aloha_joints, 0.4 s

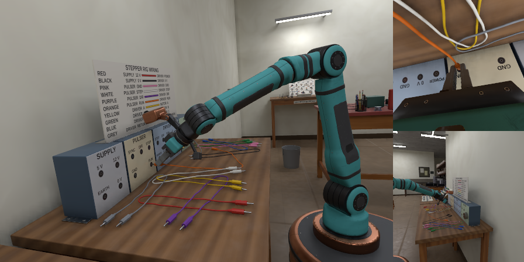R joints -53 7 104 -48 36 67, 607 573 57, 71 22 -67, -30 95 0, 11. Camera 4 1161 310, 58 -80 -18, -81 -57 -9
[-0.933, 0.129, 1.811, -0.829, 0.637, 1.171, 0.10]

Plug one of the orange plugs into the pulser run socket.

[-0.926, 0.138, 1.801, -0.829, 0.633, 1.166, 0.00]
